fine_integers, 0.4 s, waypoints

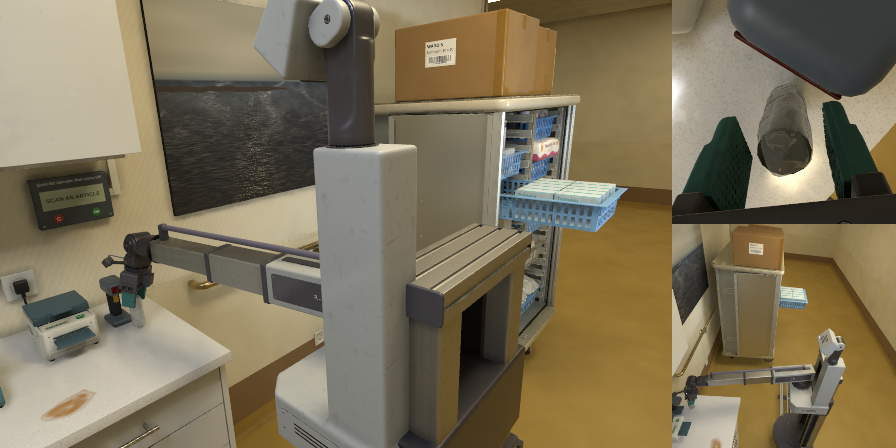R 864 171 101, 20 17 -97, 66 -75 0, 50. Base. Camera -398 577 641, 66 -70 -27, -73 -68 -4
86395,17084,10131,-28314,-10621,-3759,4958,0,0,0

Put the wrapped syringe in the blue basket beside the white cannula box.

86394,17084,10132,-28315,-10619,-3768,4358,0,0,0
